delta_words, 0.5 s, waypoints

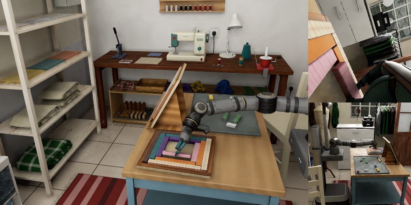R 81 662 974, -48 86 -18, -26 -33 -91, 10, tips 14 24 104, 14 54 105, 5 38 53. Base. Camera 702, -1 40 92, 100 3 0

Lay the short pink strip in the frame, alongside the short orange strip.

R down 10 open 2t500499500i500501500m500500500 B500500500
